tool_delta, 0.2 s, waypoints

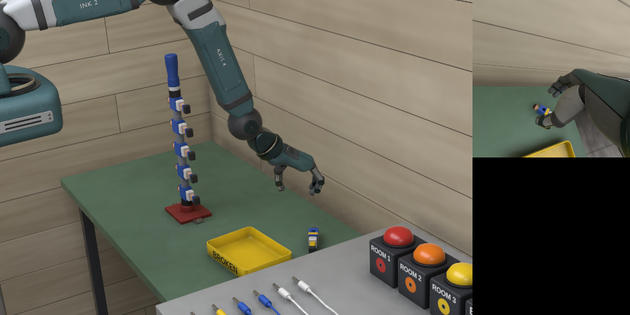R 85 751 1692, -3 93 36, 99 6 -9, 57, tips 15 11 124, 21 82 125, 4 83 126. Base. Camera 1600, -3 37 93, 100 8 0

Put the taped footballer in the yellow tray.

R455530528492505506501t500500500m501500500 B500500500
